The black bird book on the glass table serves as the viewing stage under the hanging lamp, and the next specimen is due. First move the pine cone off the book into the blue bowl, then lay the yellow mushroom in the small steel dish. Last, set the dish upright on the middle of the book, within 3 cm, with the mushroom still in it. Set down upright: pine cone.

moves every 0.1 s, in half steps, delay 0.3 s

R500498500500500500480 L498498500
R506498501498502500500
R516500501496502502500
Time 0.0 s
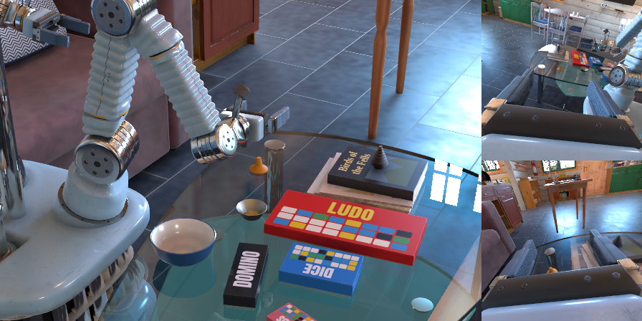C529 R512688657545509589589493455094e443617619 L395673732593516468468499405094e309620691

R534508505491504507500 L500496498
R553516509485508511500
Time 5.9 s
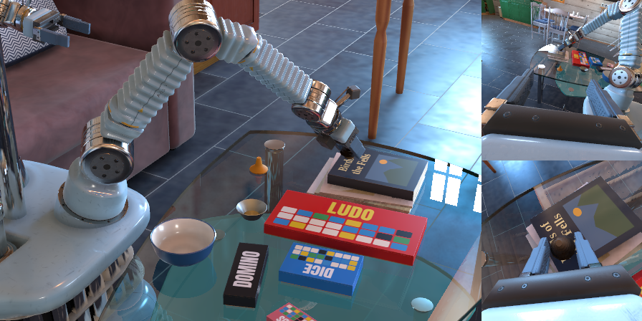C529 R563721672547575546570499429045e474629623 L395673732593516468468499405094e309620691

R410498426500494500500
R408498426500494500500
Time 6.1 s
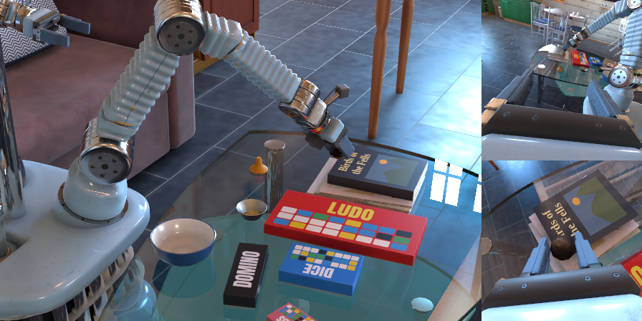C529 R555719665546575547571500430045e467625620 L395673732593516468468499405094e309620691

R412498428500492502500e440480503
R412498428500492502500e443484509
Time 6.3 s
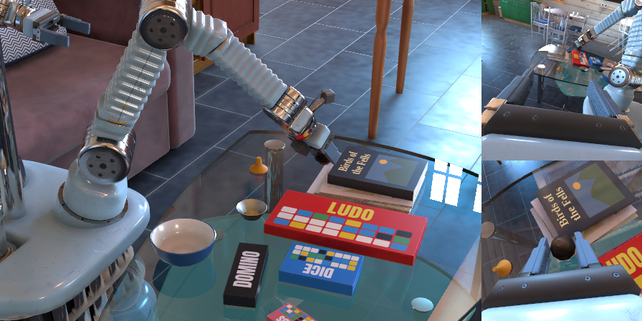C529 R546719658545575548573499432045e460622619 L395673732593516468468499405094e309620691

R412498428500494502500
R408498426500494502500
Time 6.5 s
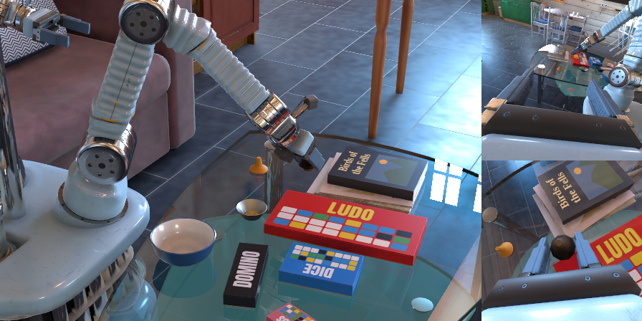C529 R538719652545575549574499433045e452619618 L395673732593516468468499405094e309620691

R410500426500492502500
R410500426500492500500
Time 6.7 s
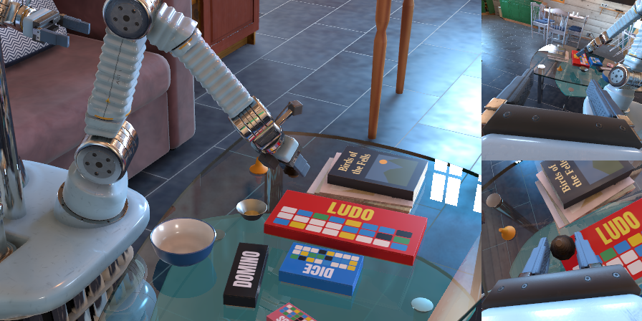C529 R527719643543575550576499435045e446617619 L395673732593516468468499405094e309620691

R410498426500492500500
R412498426500492502500
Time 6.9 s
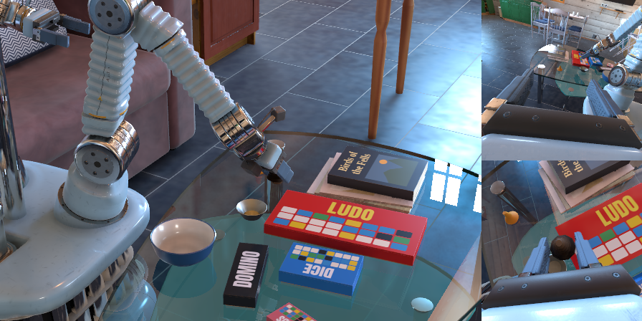C529 R518718635542575551577499437045e440616620 L395673732593516468468499405094e309620691

R412500426500494502500
R412500426500494502500
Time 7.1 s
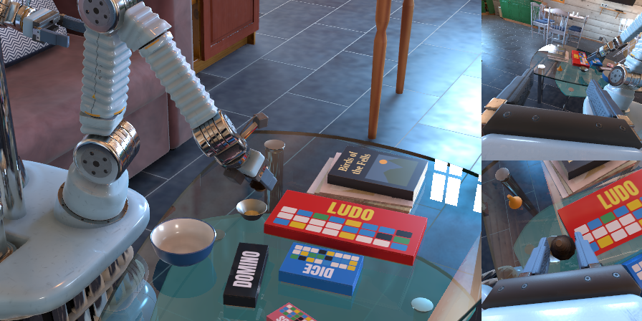C529 R508719627541575552579499439045e436616621 L395673732593516468468499405094e309620691

R412500428500492502500e520502498
R414504430500492502500
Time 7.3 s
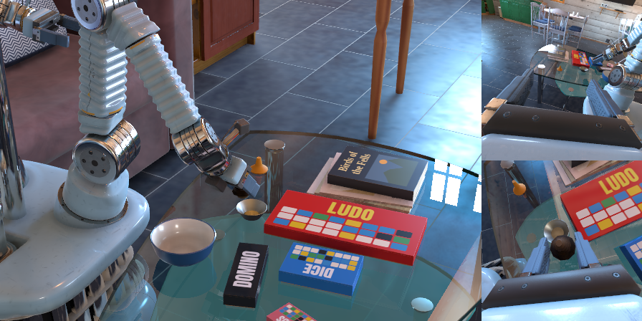C529 R499718619540575553581499441045e433615621 L395673732593516468468499405094e309620691

R421510435500494502500
R433518442500494502500
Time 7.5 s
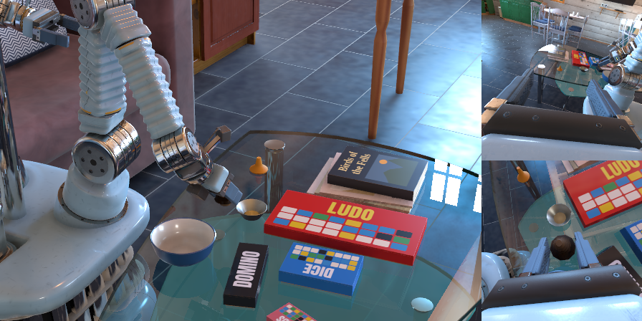C529 R492718614539575554581499442045e433615621 L395673732593516468468499405094e309620691

R455522462
R476522480
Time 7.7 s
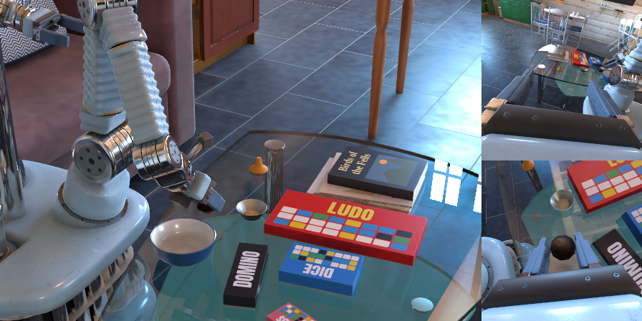C529 R481719605537575555583499445045e436615621 L395673732593516468468499405094e309620691

R491514491
R496506496
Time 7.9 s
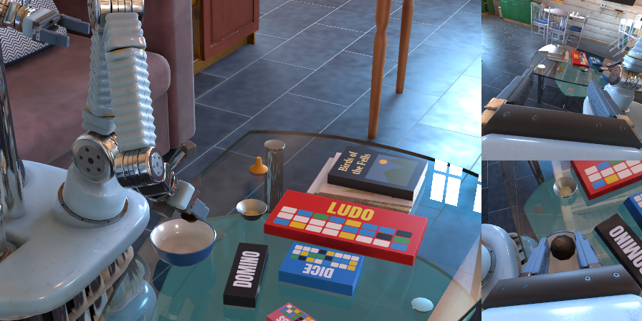C529 R473720599536575556584499446045e441617618 L395673732593516468468499405094e309620691

hold
hold
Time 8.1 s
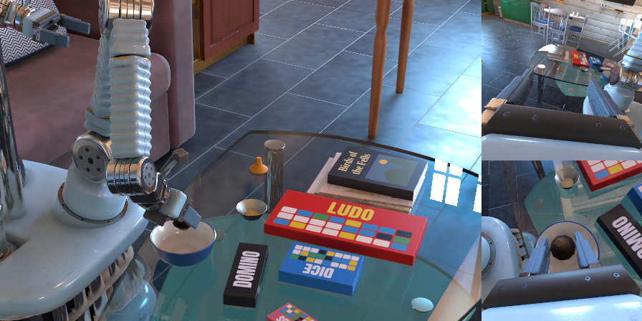C529 R471722597536575556585500447045e445618615 L395673732593516468468499405094e309620691

hold
hold
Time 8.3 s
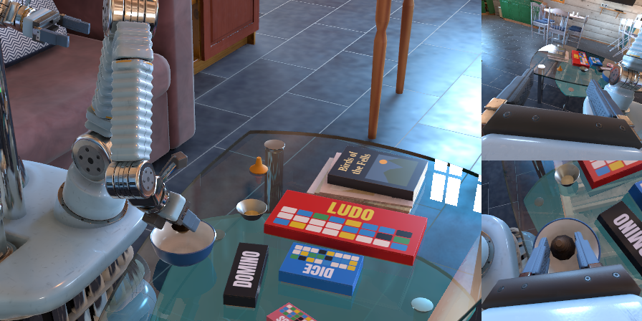C529 R470724596535575556585500447045e447618614 L395673732593516468468499405094e309620691

R500498500
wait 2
R500506500
R500514500
R500526498
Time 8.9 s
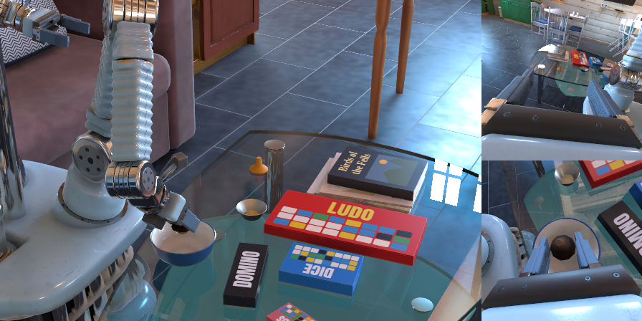C529 R470724596535575556585500447045e447618614 L395673732593516468468499405094e309620691

R500538496498500500500
R500544498
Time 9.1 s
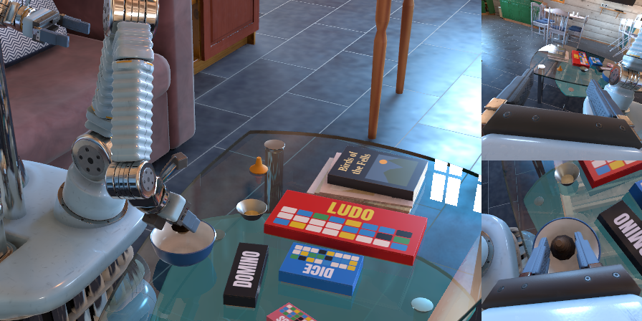C529 R470724596535575556585500447045e447619614 L395673732593516468468499405094e309620691

R500542500
R500532500
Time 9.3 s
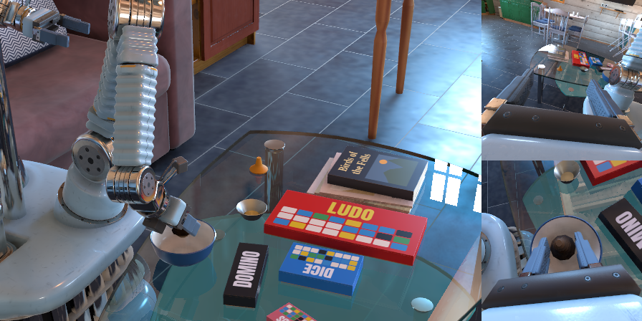C529 R470727596535575556585500447045e451620612 L395673732593516468468499405094e309620691

R498522500
R498514500
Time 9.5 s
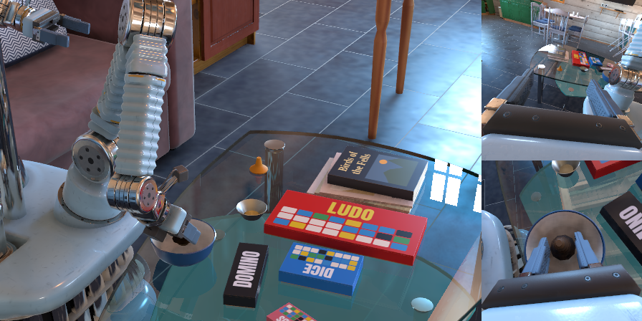C529 R470732596535575555585500447045e456623609 L395673732593516468468499405094e309620691

R500508498
R500504498
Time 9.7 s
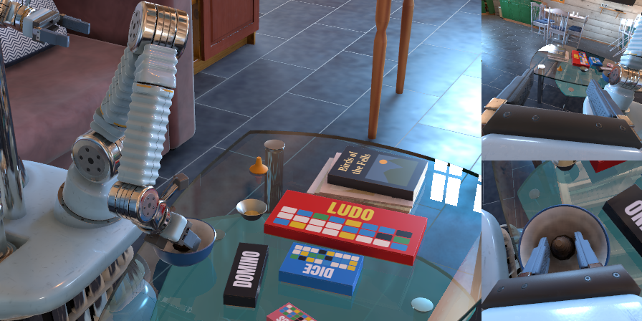C529 R471736596535575555585500447045e461626606 L395673732593516468468499405094e309620691

hold
R500500500
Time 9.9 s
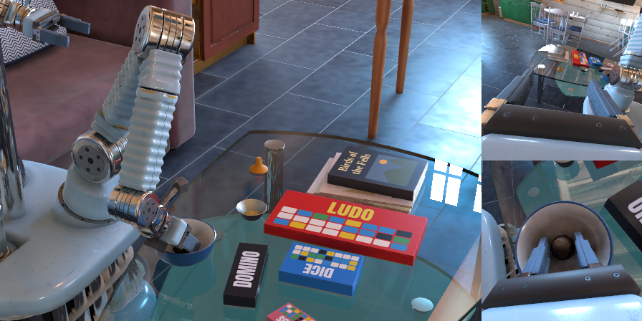C529 R470738596535575555585500447045e463627605 L395673732593516468468499405094e309620691

hold
R500498500
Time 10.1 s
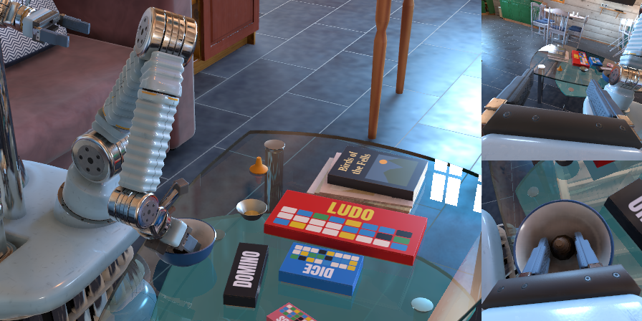C529 R470739596535575555585500447045e464628604 L395673732593516468468499405094e309620691

hold
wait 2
R500498500500500500508
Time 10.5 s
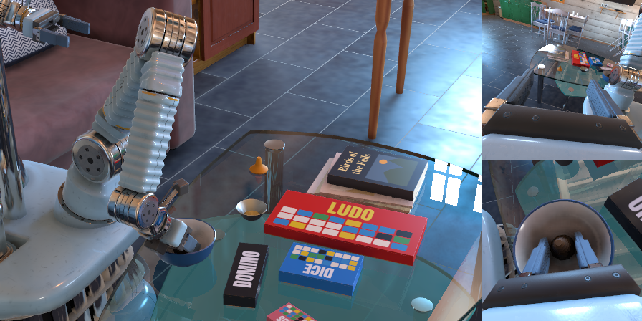C529 R471739596535575555585500447045e464628605 L395673732593516468468499405094e309620691

hold
hold
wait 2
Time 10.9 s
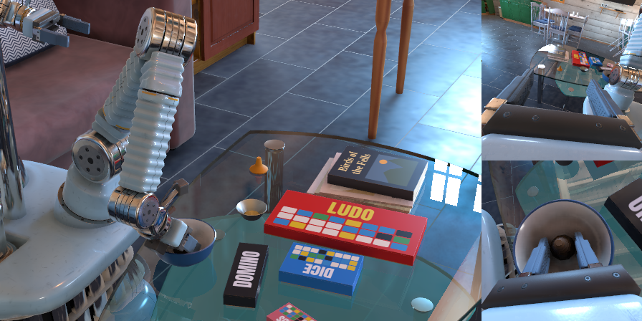C529 R471739596535576555585500447045e464628605 L395673732593516468468499405094e309620691

hold
R498486500
R498472500
R500446500
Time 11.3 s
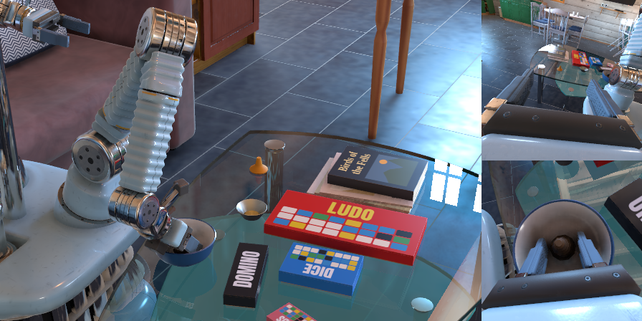C529 R471739596535576555585500447053e464628605 L395673732593516468468499405094e309620691

R504426502
R515416513
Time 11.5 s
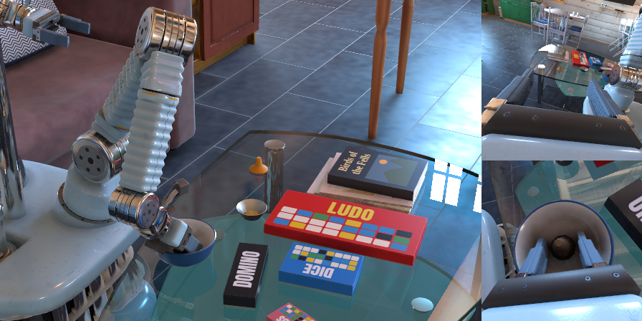C529 R471738596535576555585500447053e463627605 L395673732593516468468499405094e309620691

R532422527500498502500
R554440543498498502500
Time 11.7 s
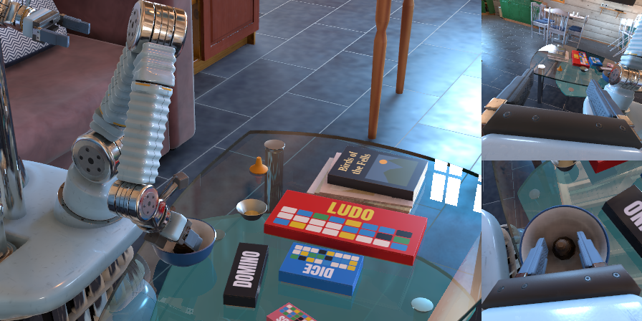C529 R471733596535576555585500447053e457623608 L395673732593516468468499405094e309620691

R571462557496500502493
R580478567496500502500
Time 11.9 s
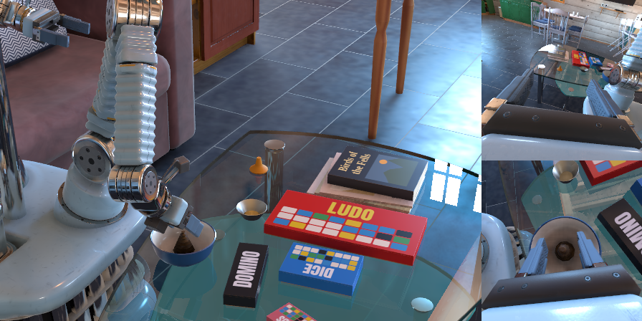C529 R471727596535576555585499447053e445618615 L395673732593516468468499405094e309620691

R584484570498500502500
R584486572498502502500
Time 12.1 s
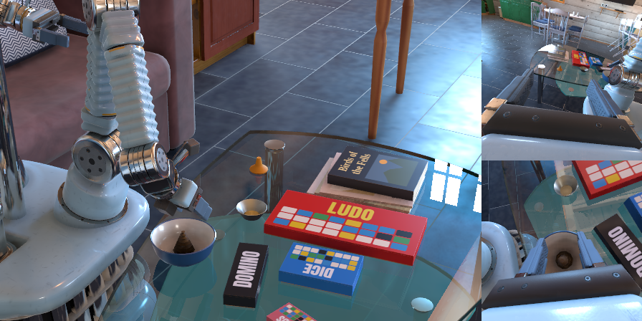C529 R477718601534577554585500448053e435616620 L395673732593516468468499405094e309620691

R582488572498504502500e507500507
R580488575498506502500
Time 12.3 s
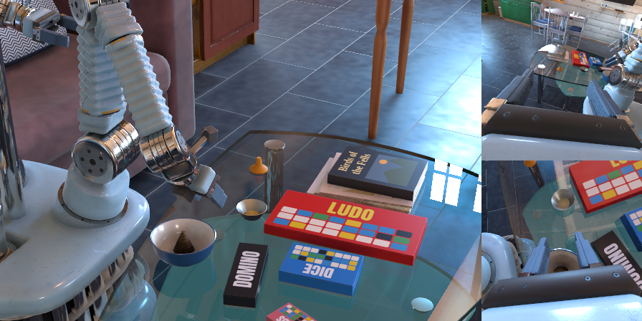C529 R486716608533578553585500448046e430615622 L395673732593516468468499405094e309620691

R575490577498508500500
R571490583500512498500
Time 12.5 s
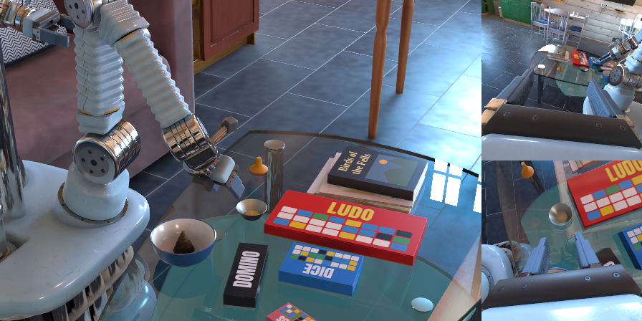C529 R493715614532579553585500448046e429615623 L395673732593516468468499405094e309620691

R567492586502516498500
R560494590502522498500
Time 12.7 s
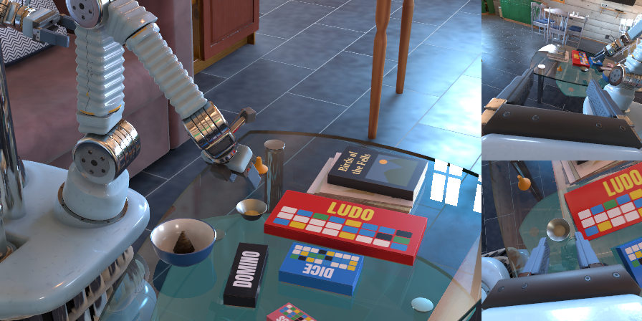C529 R501713621532580551585500447046e431615623 L395673732593516468468499405094e309620691

R552496595502528498500
R538500592504534496500
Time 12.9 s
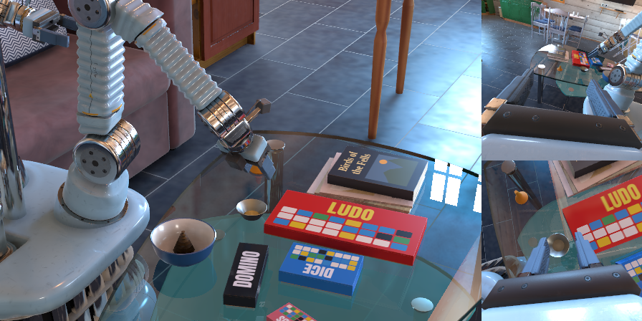C529 R509712630533581549583500444046e432615623 L395673732593516468468499405094e309620691

R525502585507536495500
R511504575507538495500
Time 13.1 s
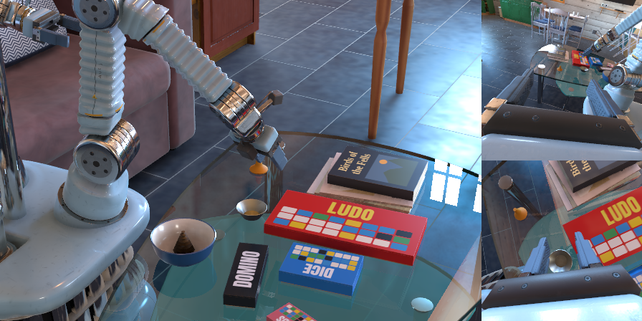C529 R518712642538580546578500437046e433615623 L395673732593516468468499405094e309620691

R498506566505538492500
R489506557505536492500
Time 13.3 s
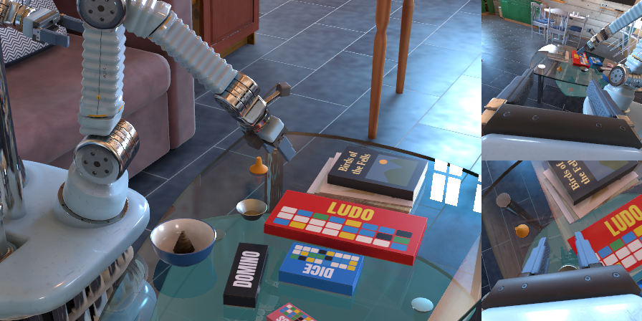C529 R522712652544580542570500428046e434615624 L395673732593516468468499405094e309620691

R483506551505536492500e522504478
R478508544505536492500e534506477
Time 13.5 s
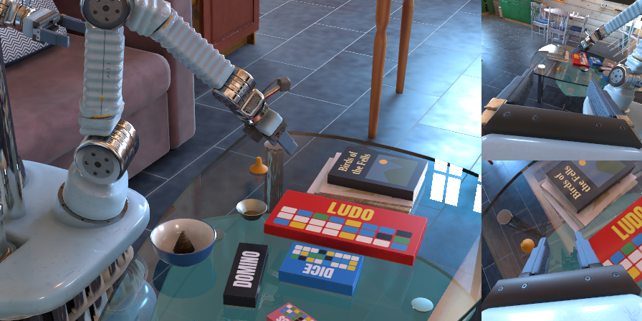C529 R524712658549578539562500422046e434615625 L395673732593516468468499405094e309620691

R474508544503536492500e543506490
R472506540503536490500
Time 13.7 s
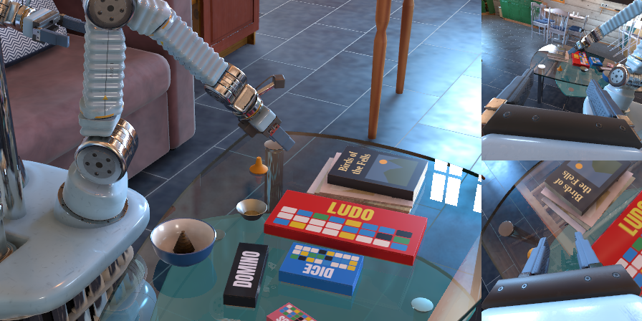C529 R523713667558576531548500412046e435615624 L395673732593516468468499405094e309620691

R467506535503536490500
R465508531501536490500
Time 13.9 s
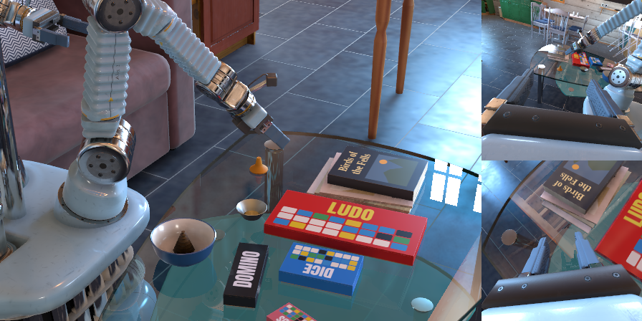C529 R521714672563573524536500407046e438616621 L395673732593516468468499405094e309620691

R463508529501536490500
R463512529499534490500
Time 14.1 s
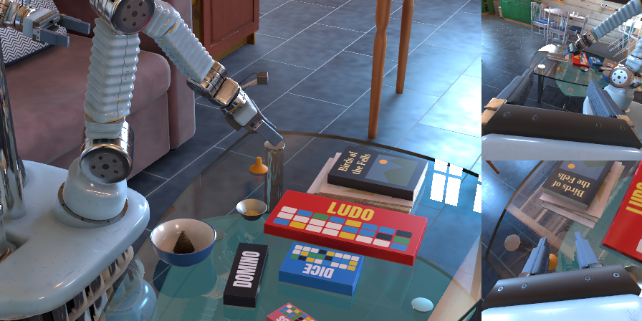C529 R518715676568571516523500403046e443617622 L395673732593516468468499405094e309620691

R463514527499534490500
R470522523499532490500
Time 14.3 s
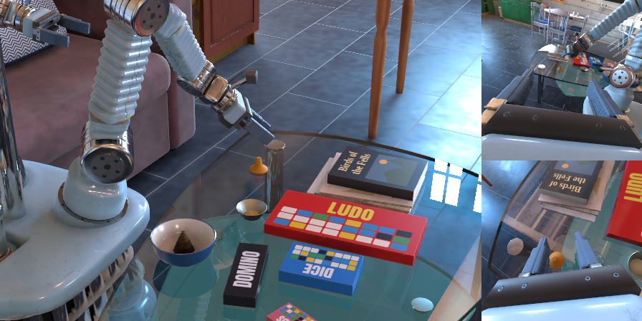C529 R514716680572569507510500400046e451618624 L395673732593516468468499405094e309620691

R478526518499528492500
R489528511499520494500
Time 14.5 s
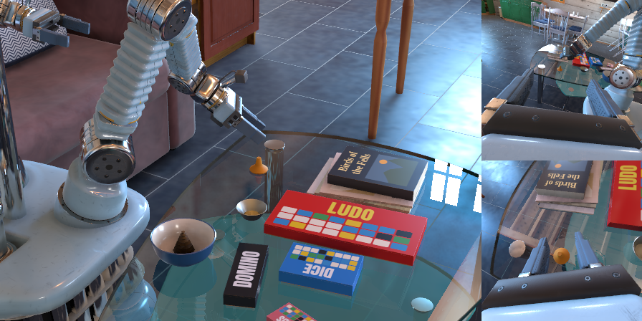C529 R510718683575566498497500400046e462622628 L395673732593516468468499405094e309620691

R500524504498510496500
R502514500
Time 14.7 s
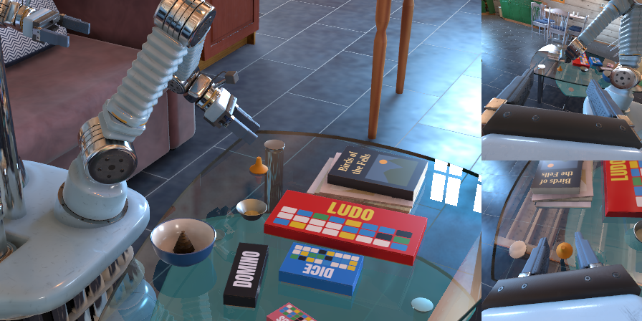C529 R506720686576564489485500401046e473628635 L395673732593516468468499405094e309620691

R502504498
hold
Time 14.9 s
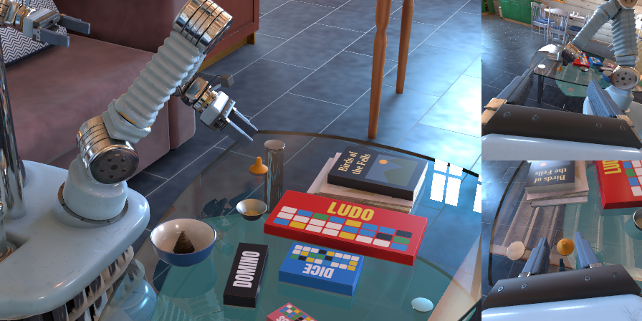C529 R505723687576562483478500402046e480634641 L395673732593516468468499405094e309620691

hold
R504502498e510508499
